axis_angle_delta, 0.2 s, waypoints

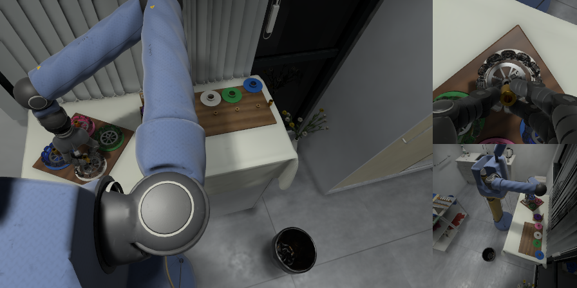R 477 111 1005, 0 0 -100, -38 92 0, 10, tips 0 -16 177, 15 16 178, -15 16 178. Base. Camera -48 -267 1908, 50 -14 -86, -16 -99 7

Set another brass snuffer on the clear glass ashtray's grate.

position: 0.0 0.1 -1.7; rotation: 0.78 -0.60 -0.18 0.1; gripper: 0.0; thumb: 0.0 0.8 -0.3; index: 0.0 -0.5 -0.2; middle: 0.0 -0.6 -0.2
base: 0.0 0.0 0.0
